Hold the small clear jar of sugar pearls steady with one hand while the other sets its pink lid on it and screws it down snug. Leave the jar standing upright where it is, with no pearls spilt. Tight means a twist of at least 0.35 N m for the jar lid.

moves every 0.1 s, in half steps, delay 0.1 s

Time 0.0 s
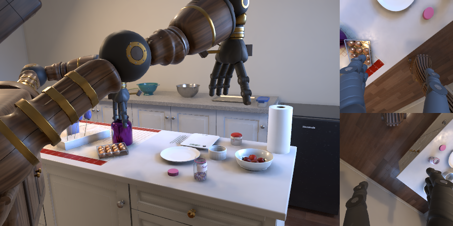C513 R542530434500600500470500595126t500425645i523574647m500574647r477574647e479501383 L445574541500600500531500405126t500576645i523426647m500426647r477426647e360521529

hold
R500494500e500496500 L500494500
R500482500e500484500 L500482500e500484500
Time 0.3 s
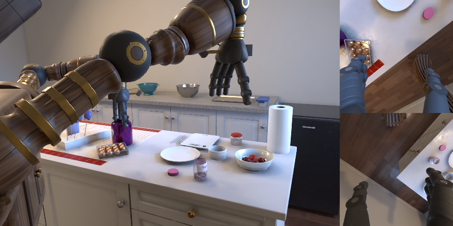C513 R542530434500600500470500595126t500425645i523574647m500574647r477574647e479501383 L445574541500600500531500405126t500576645i523426647m500426647r477426647e360521529

R498468500e500468500 L498468498e500472500
R498456498e504468502 L498456498e500456498
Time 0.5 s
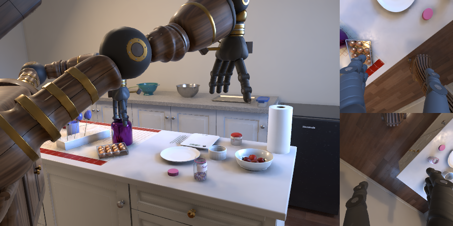C513 R542527434500600500469500595126t500425645i523574647m500574647r477574647e479499383 L445572541500600500531500405126t500576645i523426647m500426647r477426647e360519529

R498446498e502462500 L500446498e500442496
R500450498e500456500 L500448500e500446498
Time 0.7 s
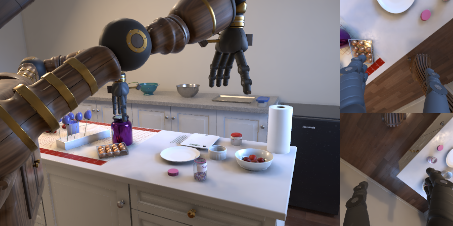C513 R542521434500600500469500595126t500425645i523574647m500574647r477574647e479495383 L445566541500600500531500405126t500576645i523426647m500426647r477426647e360514529

R500454500e500456500 L500456500e500456500
R500456502e500458500 L500458500e500458500
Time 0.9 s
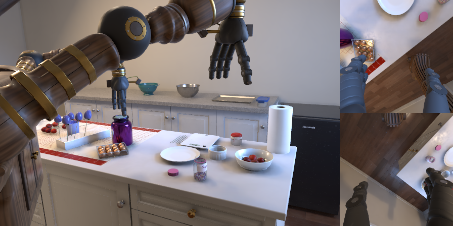C513 R542516433500600501469500595126t500425645i523574647m500574647r477574647e479490383 L445560541500600500531500405126t500576645i523426647m500426647r477426647e360508528

R500454502e500456500 L500456500e500456500
R500456500e500458500 L498456500e500458500
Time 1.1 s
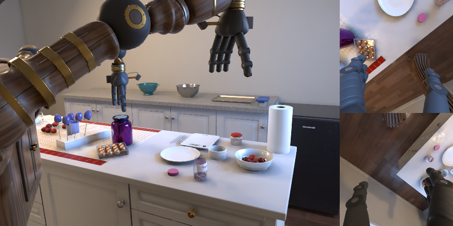C513 R542511434500600501469500595126t500425645i523574647m500574647r477574647e479485383 L445556541500600500531500405126t500576645i523426647m500426647r477426647e360503528

R500464498e502462502 L498464498e500470502
R500480498e498464500 L500480498e500484504
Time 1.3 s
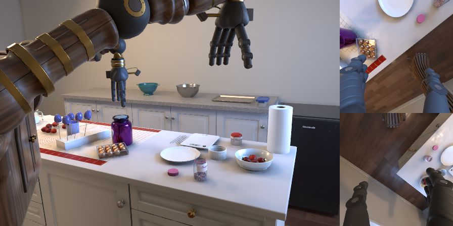C513 R542506434500600500469500595126t500425645i523574647m500574647r477574647e479480383 L445551541500600500531500405126t500576645i523426647m500426647r477426647e360498528

Re496480500
R500498502
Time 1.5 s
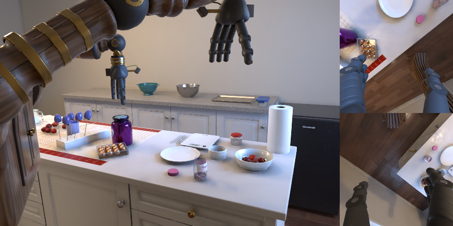C513 R542505433500600500470500595126t500425645i523574647m500574647r477574647e479476383 L445549541500600500531500405126t500576645i523426647m500426647r477426647e360496529

hold
hold
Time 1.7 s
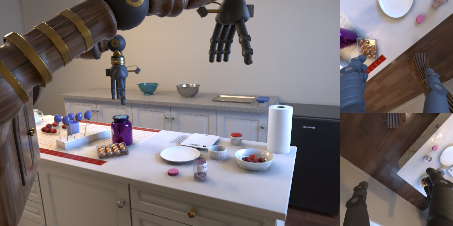C513 R542505434500600500469500595126t500425645i523574647m500574647r477574647e479476383 L445550541500600500531500405126t500576645i523426647m500426647r477426647e360496529

hold
R502510500504506504500t500507500i500493500m500493500r500493500 L514510497492492492500t500492500i500508500m500508500r500508500
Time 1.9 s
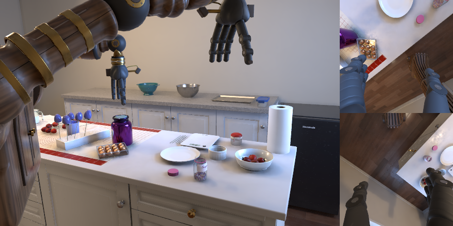C513 R542505434500600500469500595126t500425645i523574647m500574647r477574647e479476383 L445550541500600500531500405126t500576645i523426647m500426647r477426647e360496529

R504522502508510510500t500512500i500488500m500488500r500488500 L532526497481484485500t500488500i500512500m500512500r500512500
R508538508515516517500t500511500i500489500m500489500r500489500 L552542498471474477500t500489500i500511500m500511500r500511500
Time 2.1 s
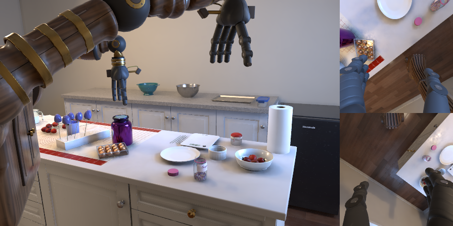C513 R542506434498600502472497596123t500429646i523569647m500569647r477569647e480477383 L448552540504600495535494406123t500571645i523431647m500431647r477431647e361497529

R512550511519522523500t500509499i500490499m500490499r500490499 L568552497463466472500t500491500i500511500m500511500r500511500
R508556512519522525500t500507499i500489499m500489499r500489499 L570552491459464468500t500493500i500511500m500511500r500511500
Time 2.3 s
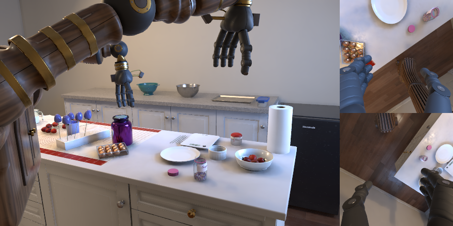C513 R543511435490599509480489597108t500436646i523561647m500561647r477561647e482479382 L455557540514598484544479412108t500564645i523438647m500438647r477438647e362498530

R505554516519522525500t500506500i500489500m500489500r500489500 L564546489461462468500t500494500i500511500m500511500r500511500
R503554522519522525500t500506500i500488500m500488500r500488500 L560544491461460468500t500494500i500511500m500511500r500511500
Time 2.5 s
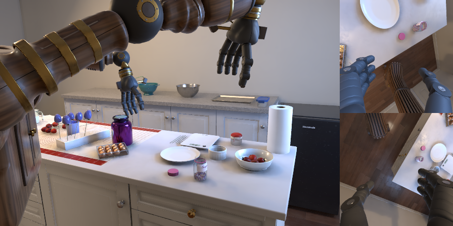C513 R544518436482597517490481598097t500440645i523554646m500554646r477554646e485482380 L463563538529591472551460424097t500560646i523446647m500446647r477446647e364501531

R505556526519520523500t500507500i500494500m500494500r500494500e524540491 L564542493461460468500t500493499i500511500m500511500r500511500
R507556524519522523500t500509500i500495500m500495500r500495500e515508485 L566542491461460468500t500492499i500510500m500510500r500510500e490580500
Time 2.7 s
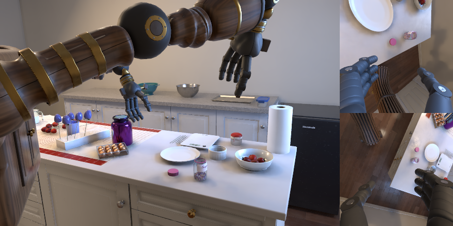C513 R544524439475593526500473596087t500443645i523548647m500548647r477548647e489490379 L470567537544582464556443440088t500557646i523452647m500452647r477452647e363510532

R507552518519522525500t500510499i500496500m500496500r500496500 L560538489463460468500t500491500i500504500m500504500r500504500e496544500
R510546510517522523500t500504500i500499500m500499500r500499500 L549528486465462469500t500490500i500503500m500503500r500503500e500512500
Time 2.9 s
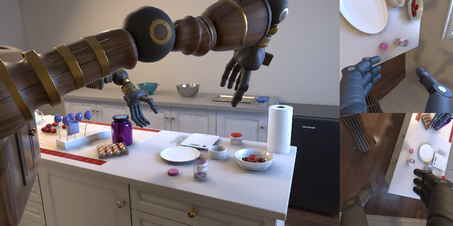C513 R545530443468588535511467594081t500447645i523546647m500546647r477546647e490491378 L477572537560570460557428459077t500553645i523458647m500458647r477458647e361519532

R504548496517524517500t500505500i500495500m500495500r500495500 L543522484467464473500t500493500i500501500m500501500r500501500
R530506511520518507500t500503500i500499500m500499500r500499500e513524485 L539520486473466477500t500494499i500506499m500506499r500506499e490532496
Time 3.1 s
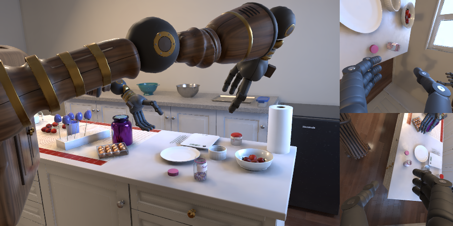C513 R546535444464583543522463590076t500450645i523544647m500544647r477544647e493496376 L482575535572557461553418477071t500548645i523459647m500459647r477459647e361520532

R541478522524516497500t500504500i500499500m500499500r500499500 L530518489477468479500t500498500i500501500m500501500r500501500e488528495
R531482519520514499500t500507500i500497500m500497500r500497500e512524490 L518514489479470483500t500497500i500502500m500502500r500502500e490522494
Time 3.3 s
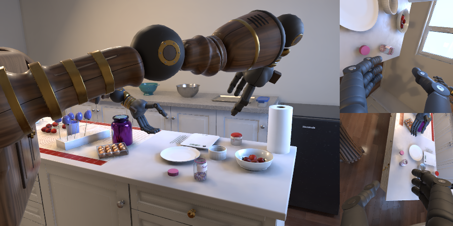C513 R550534446466578552528456585072t500452645i523543647m500543647r477543647e494499375 L487576534581547466548412492066t500545645i523461646m500461646r477461646e360524531

R521496515518514503500t500502500i500501500m500501500r500501500 L513514487479470485500t500497500i500498500m500498500r500498500e490522494
R459608480505520532500t500501500i500501500m500501500r500501500 L515510487481468487500i500499500m500499500r500499500e490516494
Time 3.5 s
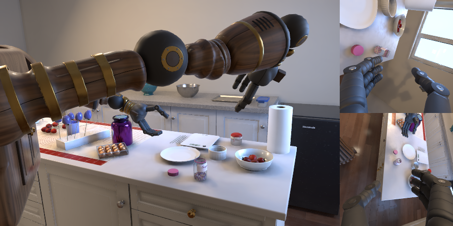C513 R553534448468574559533451580068t500456645i523542647m500542647r477542647e496502374 L489578533588539472542409505065t500544645i523461647m500461647r477461647e359527531

R453630476504520538500 L513514485482468489500e486532491
R482580495515526517500 L515512483480462491500e481552485
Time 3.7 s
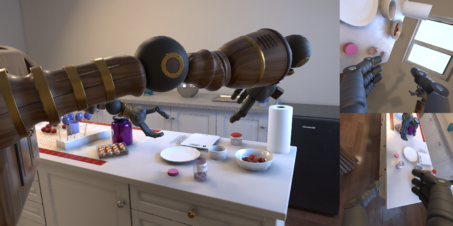C513 R548549446457568559544459580069t500456645i523543647m500543647r477543647e497504373 L490580531592533481536408517064t500542645i523460647m500460647r477460647e358529530

R492548506522532509500 L513510481476452491500e477576475
R482558509524536511500 L507508482474448497500
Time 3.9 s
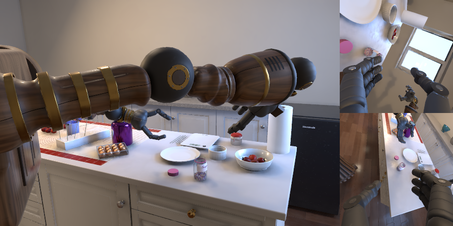C513 R550554447456562565552458575070t500456645i523543647m500543647r477543647e498509372 L493581530595529493530409530064t500542645i523460647m500460647r477460647e356534529

R480552509524540511500 L509504480474448505500
R482552509522540511500 L515506481473452513500
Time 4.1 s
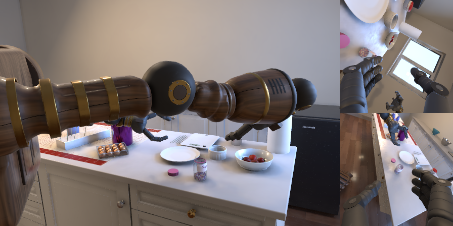C513 R550560450456552573561458567070t500456645i523543647m500543647r477543647e499515371 L493581529595528509521413544064t500542645i523460647m500460647r477460647e354544525

R482552509520540509500 L523510481469456519500
R482550509520540509500 L529508487467460523500
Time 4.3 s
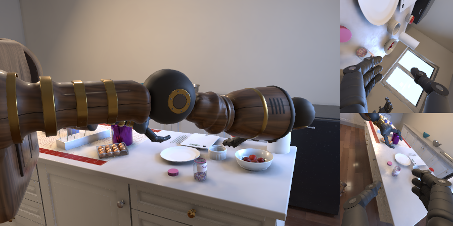C513 R550565452458543580570459559070t500456645i523543647m500543647r477543647e499518370 L495582527591535522517419557064t500542645i523460647m500460647r477460647e355558516

R480548509518542511500 L538506494463466526500
R480548511517540513500 L546508498459468528500e643618482
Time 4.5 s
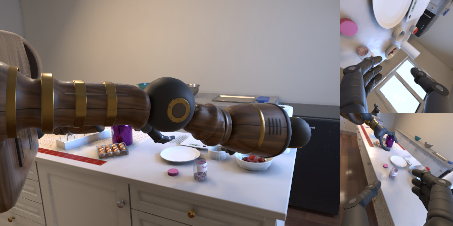C513 R550571454462533586577460549070t500456645i523543647m500543647r477543647e499522369 L499583526584546529515429569064t500542645i523460647m500460647r477460647e363570506

R482548511515540515500 L554510498457470530500
R484550511513540519500 L560512493455472530500e682592488
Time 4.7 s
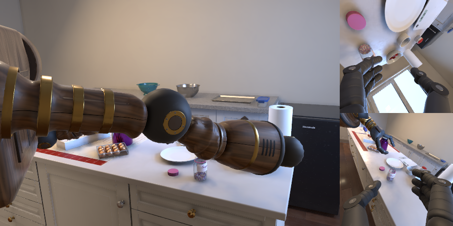C513 R549578455468524592585464539070t500456645i523543647m500543647r477543647e497527369 L504585526574560530513443581064t500542645i523460647m500460647r477460647e377576498

R484546509513540519500 L565512483455474532500
R482554503511540522500 L565514473455474534500e687552480
